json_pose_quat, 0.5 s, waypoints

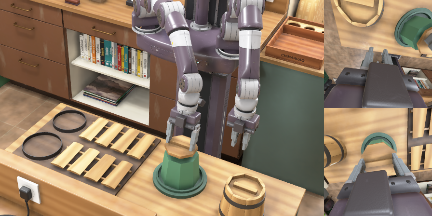R 499 192 978, 23 0 -97, 1 -100 0, 79. L 439 383 1013, 0 0 -100, 0 -100 0, 28. Base. Camera 1797 761 2149, -72 -36 -59, -47 88 3
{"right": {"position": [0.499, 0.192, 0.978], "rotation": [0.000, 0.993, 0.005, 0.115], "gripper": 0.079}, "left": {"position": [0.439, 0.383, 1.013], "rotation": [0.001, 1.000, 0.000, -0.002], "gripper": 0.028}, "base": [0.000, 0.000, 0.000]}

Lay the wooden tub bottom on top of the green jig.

{"right": {"position": [0.498, 0.196, 0.978], "rotation": [-0.001, 0.993, 0.003, 0.115], "gripper": 0.069}}
